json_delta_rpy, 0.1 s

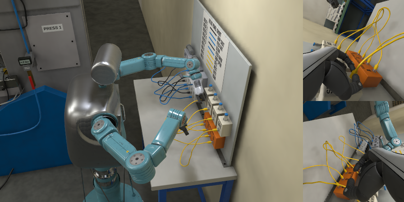R 449 -187 260, 47 0 -89, 0 100 0, 12, tips 17 28 106, 18 66 107, 6 43 74. L 611 88 206, 35 -5 -94, 13 99 0, 1, tips 20 -35 106, 21 -58 108, 7 -45 63. Base. Camera 157 -1201 1245, 10 79 -61, 99 -14 -2

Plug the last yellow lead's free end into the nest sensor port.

{"left": {"position": {"x": 0.4, "y": 0.4, "z": 1.2}, "grip": 0.00, "thumb": {"thumb_x": -0.6, "thumb_y": 4.2, "thumb_z": 2.2}, "index": {"index_x": -0.3, "index_y": -4.8, "index_z": 2.1}}, "base": {"forward": -0.4, "left": 0.0, "turn_left": 0.0}}
